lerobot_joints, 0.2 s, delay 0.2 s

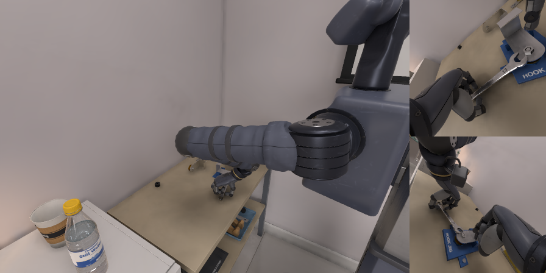R joints 22 32 -32 96 89 -48 -56, 518 -60 75, 18 48 -86, 30 80 51, 0, tips 21 44 80, 17 48 125, 6 44 74, -10 40 66, -23 39 60. L joints 79 14 -123 107 -139 91 -43, 442 80 0, -1 8 -100, -88 -48 -3, 11, tips 18 -29 106, 18 -65 108, 6 -44 73, -10 -41 65, -21 -39 59. Torso joints 704. Base. Camera -45 624 603, 68 -62 -39, -67 -74 -1
{"right_j1.pos": 21.7, "right_j2.pos": 31.7, "right_j3.pos": -32.3, "right_j4.pos": 95.7, "right_j5.pos": 89.1, "right_j6.pos": -47.9, "right_j7.pos": -56.4, "right_grip.pos": 0, "right_thumb_x.pos": 20.9, "right_thumb_y.pos": 44.1, "right_thumb_z.pos": 80.3, "right_index_x.pos": 17.5, "right_index_y.pos": 48.3, "right_index_z.pos": 124.7, "right_middle_x.pos": 5.9, "right_middle_y.pos": 44.0, "right_middle_z.pos": 74.1, "right_ring_x.pos": -10.1, "right_ring_y.pos": 39.9, "right_ring_z.pos": 66.2, "right_little_x.pos": -22.6, "right_little_y.pos": 39.0, "right_little_z.pos": 60.1, "left_j1.pos": 79.3, "left_j2.pos": 14.2, "left_j3.pos": -123.2, "left_j4.pos": 107.5, "left_j5.pos": -138.6, "left_j6.pos": 90.9, "left_j7.pos": -43.2, "left_grip.pos": 11, "left_thumb_x.pos": 18.0, "left_thumb_y.pos": -28.9, "left_thumb_z.pos": 106.2, "left_index_x.pos": 17.7, "left_index_y.pos": -65.4, "left_index_z.pos": 107.5, "left_middle_x.pos": 6.0, "left_middle_y.pos": -43.7, "left_middle_z.pos": 73.2, "left_ring_x.pos": -9.8, "left_ring_y.pos": -41.0, "left_ring_z.pos": 64.7, "left_little_x.pos": -21.1, "left_little_y.pos": -39.0, "left_little_z.pos": 59.0, "t1.pos": 703.9, "forward.pos": 0.0, "left.pos": 0.0, "turn_left.pos": 0.0}

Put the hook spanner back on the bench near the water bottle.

{"right_j1.pos": 21.7, "right_j2.pos": 31.7, "right_j3.pos": -32.3, "right_j4.pos": 95.7, "right_j5.pos": 89.1, "right_j6.pos": -47.9, "right_j7.pos": -56.5, "right_grip.pos": 0, "right_thumb_x.pos": 20.9, "right_thumb_y.pos": 44.2, "right_thumb_z.pos": 80.4, "right_index_x.pos": 17.0, "right_index_y.pos": 49.1, "right_index_z.pos": 125.0, "right_middle_x.pos": 5.8, "right_middle_y.pos": 44.0, "right_middle_z.pos": 74.0, "right_ring_x.pos": -10.0, "right_ring_y.pos": 40.5, "right_ring_z.pos": 66.7, "right_little_x.pos": -22.8, "right_little_y.pos": 38.5, "right_little_z.pos": 60.4, "left_j1.pos": 78.7, "left_j2.pos": 13.0, "left_j3.pos": -123.1, "left_j4.pos": 107.2, "left_j5.pos": -143.1, "left_j6.pos": 90.3, "left_j7.pos": -39.7, "left_grip.pos": 11, "left_thumb_x.pos": 17.9, "left_thumb_y.pos": -29.1, "left_thumb_z.pos": 106.2, "left_index_x.pos": 17.6, "left_index_y.pos": -65.2, "left_index_z.pos": 107.4, "left_middle_x.pos": 6.0, "left_middle_y.pos": -43.8, "left_middle_z.pos": 73.4, "left_ring_x.pos": -9.7, "left_ring_y.pos": -40.0, "left_ring_z.pos": 65.9, "left_little_x.pos": -20.7, "left_little_y.pos": -39.1, "left_little_z.pos": 59.2, "t1.pos": 703.9, "forward.pos": 0.0, "left.pos": 0.0, "turn_left.pos": 0.0}
